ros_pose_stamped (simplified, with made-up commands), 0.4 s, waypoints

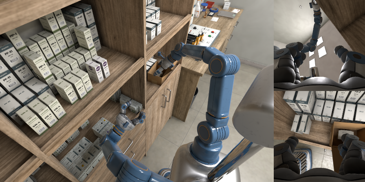R 402 -542 213, 60 5 -80, -9 -99 -13, 98, tips 0 -61 116, 15 60 118, -15 60 118. L 432 -133 258, -40 -84 37, 76 -7 65, 70, tips 0 47 116, 15 -46 118, -15 -46 118. Camera 231 316 948, 25 -62 -74, -94 -33 -5
right_pose: {position: {x: 0.4023, y: -0.5420, z: 0.2132}, orientation: {x: -0.946, y: 0.063, z: -0.314, w: 0.045}}
right_gripper: {position: 0.0985}
right_thumb: {thumb_x: 0.0000, thumb_y: -0.0612, thumb_z: 0.1158}
right_index: {index_x: 0.0147, index_y: 0.0599, index_z: 0.1176}
right_middle: {middle_x: -0.0152, middle_y: 0.0597, middle_z: 0.1175}
left_pose: {position: {x: 0.4323, y: -0.1325, z: 0.2578}, orientation: {x: 0.551, y: 0.097, z: -0.482, w: 0.674}}
left_gripper: {position: 0.0700}
left_thumb: {thumb_x: 0.0000, thumb_y: 0.0469, thumb_z: 0.1157}
left_index: {index_x: 0.0151, index_y: -0.0457, index_z: 0.1176}
left_middle: {middle_x: -0.0153, middle_y: -0.0458, middle_z: 0.1176}

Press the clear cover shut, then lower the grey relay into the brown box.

finished: true
